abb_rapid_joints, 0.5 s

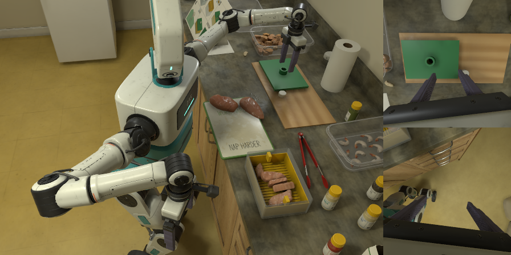R joints 33 111 -9 126 -60 99 -149, 269 -395 159, 0 0 -100, 0 -100 0, 128. L joints 119 74 -104 73 -86 106 -143, 430 562 129, 0 -1 -100, 63 -78 1, 70. Torso joints 344. Base. Camera 451 -846 1048, -23 66 -71, 94 34 2
T_ROB_R: MoveAbsJ [33.0,111.4,-9.0,126.3,-60.0,98.9,-149.3], vmax, fine, tool0;
T_ROB_R: g_MoveTo 128.0;
T_ROB_L: MoveAbsJ [119.1,74.2,-103.9,72.9,-86.3,105.7,-143.0], vmax, fine, tool0;
T_ROB_L: g_MoveTo 69.8;
Set_torso [344.0];
Set_base [0.0,0.0,0.0];

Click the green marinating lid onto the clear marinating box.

T_ROB_L: MoveAbsJ [116.0,73.7,-103.9,58.3,-90.0,103.2,-156.5], vmax, fine, tool0;
Set_base [-0.1,0.0,0.0];
